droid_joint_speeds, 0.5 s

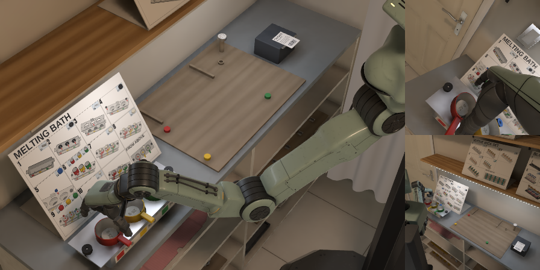R joints -19 47 83 -25 -100 33, 777 165 111, 0 0 -100, 91 -42 0, 82, tips 19 -13 148, 19 125 148, 8 52 89, -13 49 80. Torso joints 561. Base. Camera 479 1081 1422, 3 -69 -72, -100 -4 0

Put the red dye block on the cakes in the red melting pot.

[0.18, -0.15, 0.40, 0.08, -0.17, -0.23, 0.50, 0.000, 0.033, 0.002, 0.000, -0.038, 0.002, 0.000, 0.000, 0.000, 0.000, 0.000, 0.000, 0.000, 0.000, 0.000, 0.000]
